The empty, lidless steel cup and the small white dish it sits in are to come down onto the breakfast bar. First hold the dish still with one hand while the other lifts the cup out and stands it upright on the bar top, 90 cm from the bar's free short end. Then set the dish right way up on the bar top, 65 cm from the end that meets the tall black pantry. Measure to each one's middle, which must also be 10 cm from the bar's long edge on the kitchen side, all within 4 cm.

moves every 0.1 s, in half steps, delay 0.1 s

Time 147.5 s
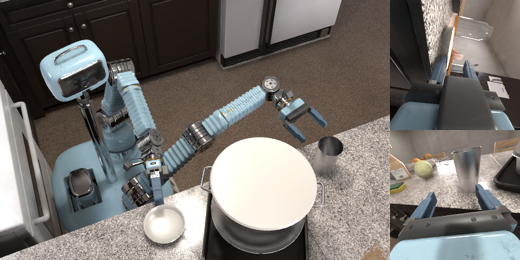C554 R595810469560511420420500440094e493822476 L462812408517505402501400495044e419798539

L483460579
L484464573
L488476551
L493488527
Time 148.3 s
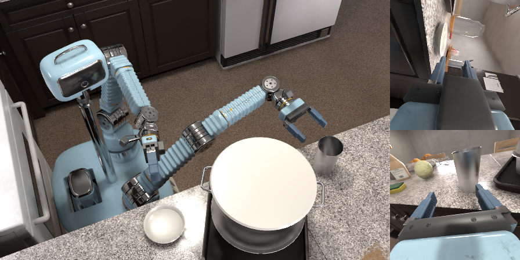C554 R595810469560511420420500440094e493822475 L459805424517505402501400495044e412796553

hold
R498496504
hold
hold
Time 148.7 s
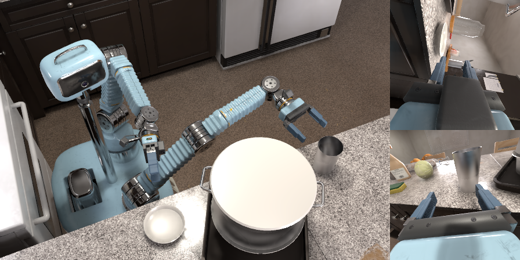C554 R595810469560511420420500440094e493822476 L459804424517505402501400495044e412796553

hold
hold
hold
hold
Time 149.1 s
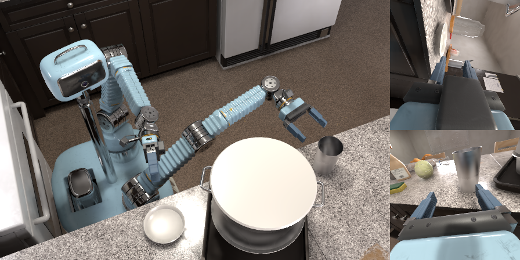C554 R595810469560511420420500440094e493822476 L459804424517505402501400495044e412796553

hold
hold
hold
hold
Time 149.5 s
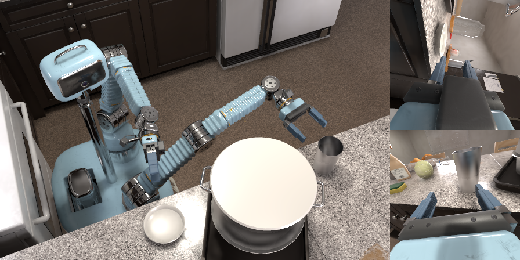C554 R595810469560511420420500440094e493822476 L459804424517505402501400495044e412796553

done
